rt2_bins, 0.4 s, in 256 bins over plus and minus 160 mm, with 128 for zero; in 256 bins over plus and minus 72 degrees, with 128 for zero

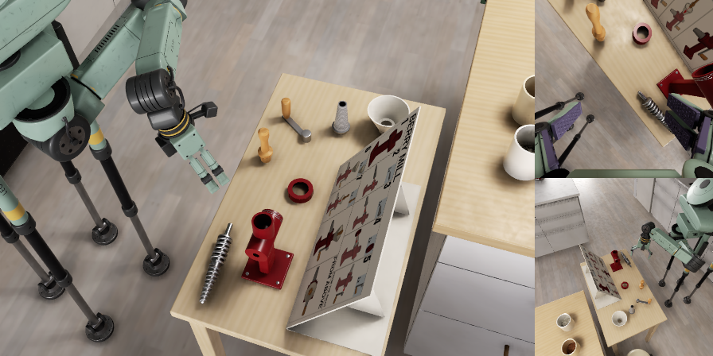R 545 112 167, 19 17 -97, 92 -38 11, 120. Base. Camera 1123 -386 1178, -37 44 -82, 82 58 -5

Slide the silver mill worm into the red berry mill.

0 149 108 127 137 126 100 26 128 128 128
